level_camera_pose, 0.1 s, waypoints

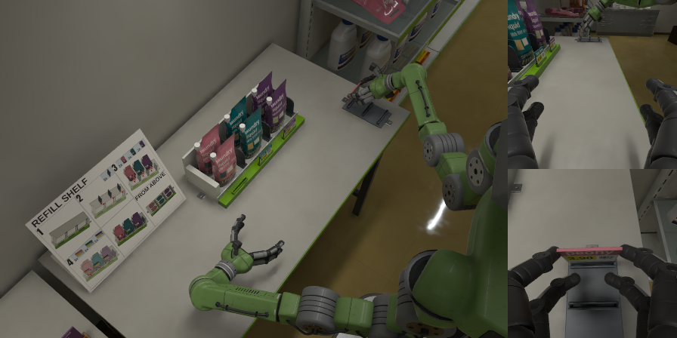R 392 1321 1246, -53 74 40, 60 0 80, 65, tips 18 -43 146, 18 38 147, -18 23 145, -18 -23 145. L 14 1278 634, 59 21 78, 80 0 -60, 124, tips 18 70 146, 18 -70 146, -18 -70 146, -18 70 147. Base. Camera 2195, 0 83 56, 100 0 0
R598830561447574540560500580065t500500500i500500500m500500500r500500500 L504819408559521578580500440124t500500500i500500500m500500500r500500500 B500500500

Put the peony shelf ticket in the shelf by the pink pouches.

R598824561447574540560500580050t500505500i500492499m500505501r500495501 Li500499500
